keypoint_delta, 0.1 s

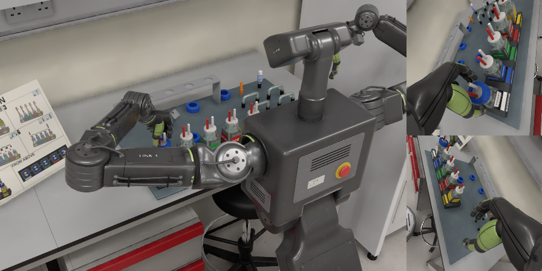R 367 754 1322, 0 100 1, -97 -1 25, 52, tips 15 13 125, 24 80 125, 6 80 126, -10 40 65, -21 39 59. L -140 880 1142, 0 100 -1, -32 -1 -95, 61, tips 15 -9 125, 23 -85 125, 6 -84 125, -10 -40 66, -22 -39 60. Base. Camera 1038, -1 60 80, 100 2 0

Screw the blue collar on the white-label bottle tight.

R500500500505500499496500501t500500500i500500500m500500500r500500500l500500500 L500501501529501490474501508t500500500m500500500l501500500
